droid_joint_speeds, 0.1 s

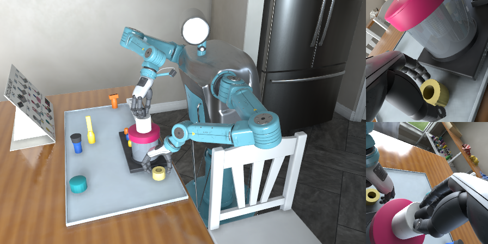R joints 129 -2 -89 98 77 -71 70, 451 154 230, 3 1 -100, 80 59 3, 21, tips 15 27 124, 21 62 126, 4 62 126. L joints 112 85 -114 135 64 -43 24, 437 278 37, -1 1 -100, -83 56 1, 59, tips 15 -10 125, 21 -85 126, 4 -83 126. Torso joints 167. Base. Camera 728 1234 804, -33 -81 -49, -92 38 0

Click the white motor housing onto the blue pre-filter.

[0.10, 0.00, 0.05, -0.07, 0.13, -0.02, -0.08, 0.65, 0.000, -0.043, 0.001, -0.002, 0.057, 0.000, -0.001, 0.058, -0.005, -0.02, 0.00, -0.01, -0.01, -0.03, 0.02, 0.01, 0.53, 0.000, 0.018, 0.001, 0.000, 0.000, 0.000, 0.000, 0.000, 0.000, 0.000, 0.000, 0.000, 0.00]
